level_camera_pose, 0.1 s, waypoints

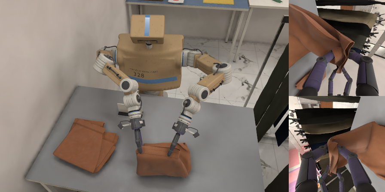R -53 935 511, 16 54 -83, 7 83 56, 1, tips 0 -25 146, 0 -7 143. L 77 932 493, -45 52 -72, -8 -83 -55, 1, tips 0 26 146, 0 8 142. Base. Camera 1177, -3 74 67, 100 4 0
R487734378516554417507583556001t500500500i500500500 L519733373455552428492417445001t500500500i500500500 B500500500

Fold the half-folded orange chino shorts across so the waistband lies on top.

R486734378516554417508583555000t500526488i500472477 L519733373455552427492417445000t500474490i500528478
